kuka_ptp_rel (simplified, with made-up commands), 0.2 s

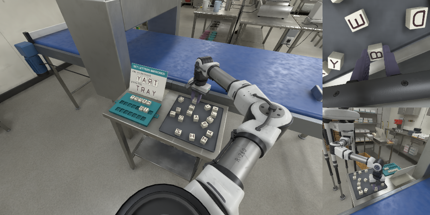R joints 53 95 -96 73 -84 85 -121, 836 -177 27, 1 0 -100, 64 77 1, 25. Torso joints 606. Base. Head 2 46. Camera 251 2 559, 70 2 -72, 3 -100 0

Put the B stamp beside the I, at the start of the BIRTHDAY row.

PTP_REL {A1 0.05, A2 0.46, A3 0.32, A4 0.04, A5 0.34, A6 0.44, A7 0.00}
GRIP(0.0)
